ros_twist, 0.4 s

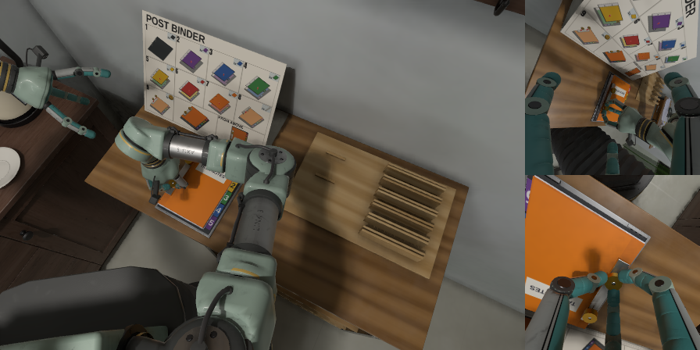R 465 -72 51, 0 -1 -100, 61 80 -1, 19, tips 0 -17 146, 16 8 146, -14 10 146. L 618 65 234, 2 -71 -71, 42 -64 65, 142, tips 0 82 147, 71 -41 147, -71 -41 147. Base. Camera 99 -289 866, 40 -3 -92, -14 -99 -3

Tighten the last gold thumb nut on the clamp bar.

right_twist: {linear: {x: 0.000, y: 0.000, z: 0.000}, angular: {x: 0.00, y: 0.00, z: 0.00}}
right_gripper: {position: 0.028}
right_thumb: {thumb_x: 0.000, thumb_y: -0.023, thumb_z: 0.006}
right_index: {index_x: 0.033, index_y: 0.013, index_z: 0.009}
right_middle: {middle_x: -0.021, middle_y: 0.017, middle_z: 0.009}
left_twist: {linear: {x: 0.000, y: 0.000, z: 0.000}, angular: {x: 0.00, y: 0.00, z: 0.00}}
left_gripper: {position: 0.142}
left_thumb: {thumb_x: 0.000, thumb_y: 0.000, thumb_z: 0.000}
left_index: {index_x: 0.000, index_y: 0.000, index_z: 0.000}
left_middle: {middle_x: 0.000, middle_y: 0.000, middle_z: 0.000}
cmd_vel: {linear: {x: 0.000, y: 0.000}, angular: {z: 0.000}}
